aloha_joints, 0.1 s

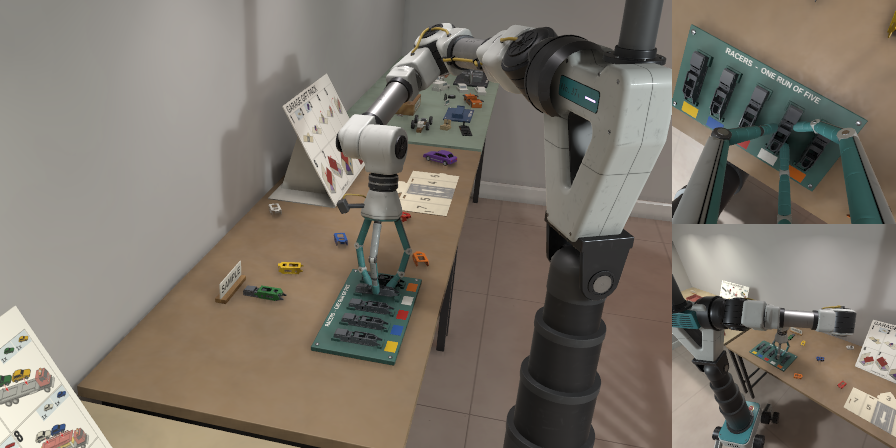R joints 46 85 -76 129 -108 60 -17, 284 -267 31, 4 18 -98, -47 -87 -18, 28, tips 0 -17 200, 19 12 200, -19 12 200. Torso joints 387. Base. Camera 641 972 746, -19 -89 -41, -98 19 3
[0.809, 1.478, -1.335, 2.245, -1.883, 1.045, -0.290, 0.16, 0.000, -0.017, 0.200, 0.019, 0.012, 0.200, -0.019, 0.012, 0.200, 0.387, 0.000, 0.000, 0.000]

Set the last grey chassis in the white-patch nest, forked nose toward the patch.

[0.802, 1.476, -1.338, 2.276, -1.957, 1.044, -0.242, 0.08, 0.000, -0.004, 0.197, 0.013, 0.004, 0.198, -0.012, 0.003, 0.198, 0.387, 0.000, 0.000, 0.000]
